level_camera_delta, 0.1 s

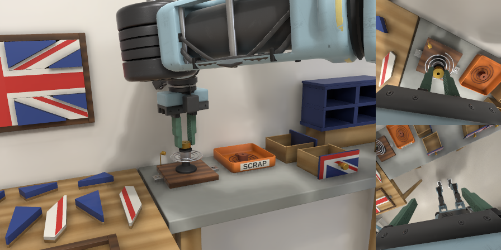R 352 -59 560, 0 100 0, 98 0 17, 110. L -15 230 747, 0 100 0, 86 0 51, 25. Camera 317, -1 25 97, 100 4 0

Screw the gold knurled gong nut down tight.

R500500500 L500501500500559500475
